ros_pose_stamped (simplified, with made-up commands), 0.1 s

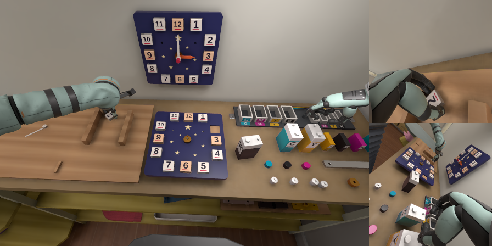R 474 -365 152, -1 -1 -100, 41 91 -1, 13, tips 14 22 91, 15 57 91, 5 37 62. L 585 316 24, 0 0 -100, -63 -77 0, 38, tips 13 -14 104, 18 -64 105, 3 -65 105. Base. Head 3 44. Camera 151 3 541, 61 4 -79, 5 -100 -1
right_pose: {position: {x: 0.4735, y: -0.3650, z: 0.1518}, orientation: {x: -0.207, y: -0.978, z: 0.004, w: 0.003}}
right_gripper: {position: 0.0125}
right_thumb: {thumb_x: 0.0144, thumb_y: 0.0217, thumb_z: 0.0908}
right_index: {index_x: 0.0148, index_y: 0.0568, index_z: 0.0914}
right_middle: {middle_x: 0.0052, middle_y: 0.0368, middle_z: 0.0623}
left_pose: {position: {x: 0.5847, y: 0.3159, z: 0.0239}, orientation: {x: 0.942, y: -0.336, z: 0.000, w: 0.002}}
left_gripper: {position: 0.0376}
left_thumb: {thumb_x: 0.0126, thumb_y: -0.0142, thumb_z: 0.1043}
left_index: {index_x: 0.0181, index_y: -0.0644, index_z: 0.1054}
left_middle: {middle_x: 0.0033, middle_y: -0.0645, middle_z: 0.1053}
base: {forward: 0.0000, left: 0.0000, turn_left: 0.000}
head: {pan: 0.049, tilt: 0.766}

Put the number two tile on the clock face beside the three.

right_pose: {position: {x: 0.4736, y: -0.3649, z: 0.1518}, orientation: {x: -0.207, y: -0.978, z: 0.004, w: 0.003}}
right_gripper: {position: 0.0127}
right_thumb: {thumb_x: 0.0146, thumb_y: 0.0212, thumb_z: 0.0906}
right_index: {index_x: 0.0148, index_y: 0.0566, index_z: 0.0919}
right_middle: {middle_x: 0.0052, middle_y: 0.0368, middle_z: 0.0624}
left_pose: {position: {x: 0.5849, y: 0.3159, z: 0.0239}, orientation: {x: 0.942, y: -0.336, z: 0.000, w: 0.002}}
left_gripper: {position: 0.0276}
left_thumb: {thumb_x: 0.0126, thumb_y: -0.0192, thumb_z: 0.1043}
left_index: {index_x: 0.0181, index_y: -0.0594, index_z: 0.1054}
left_middle: {middle_x: 0.0033, middle_y: -0.0595, middle_z: 0.1053}
base: {forward: 0.0000, left: 0.0001, turn_left: 0.000}
head: {pan: 0.050, tilt: 0.765}
